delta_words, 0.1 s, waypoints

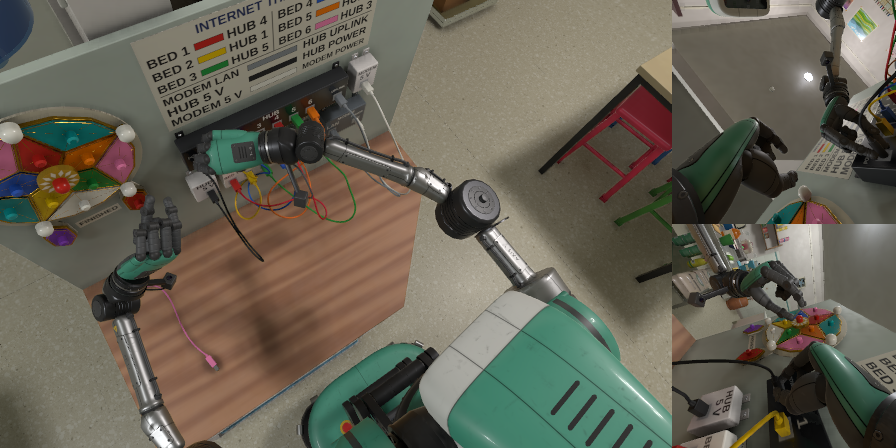R -187 740 433, -67 67 32, -72 -47 -50, 0, tips 16 36 124, 16 57 126, 7 45 63, -10 43 56, -22 42 51. L -235 680 314, 0 -52 85, -81 50 30, 17, tips 15 -24 124, 15 -69 126, 7 -43 74, -10 -40 66, -21 -39 59. Base. Camera 1099, 9 92 39, 100 -9 0

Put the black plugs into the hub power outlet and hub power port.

R left 1 down 3 away 4 tipaway 1 cw 1 open 1t500499500i500500500m500500500r500499500l500500500 L left 1 down 1 away 1 tipaway 0t500500500i500500500m500500499r500500500l500500499 B500500500
